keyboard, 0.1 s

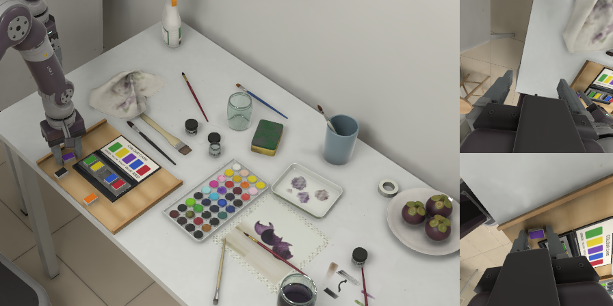R -349 1361 1202, 0 100 0, 85 0 53, 41. L -431 1238 1427, 0 100 0, 78 0 -62, 94. Base. Camera 1385, 3 74 67, 100 -4 0

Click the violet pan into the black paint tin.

R> x40
